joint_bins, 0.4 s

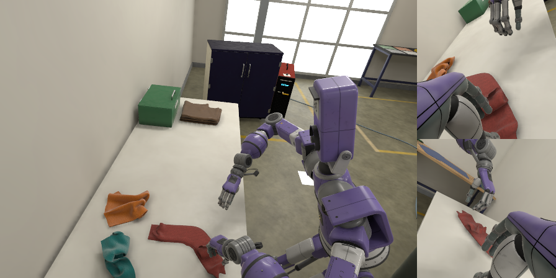R joints 96 74 -98 126 94 -16 -30, 401 -120 83, 15 31 -94, 40 85 34, 36, tips 15 21 124, 21 72 125, 4 72 125, -13 72 122. L joints 83 64 -72 122 70 -49 1, 432 141 71, 0 0 -100, -56 83 0, 31, tips 15 -23 124, 21 -69 126, 4 -69 125, -12 -70 122. Torso joints 417. Base. Camera 531 742 991, -1 -84 -54, -99 -5 9

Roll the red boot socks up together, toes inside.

129 128 128 129 127 127 129 97 128 128 128 128 128 128 128 128 128 128 128 128 125 127 115 122 119 142 127 75 128 128 129 128 126 128 128 128 128 128 128 128 127 128 128 128
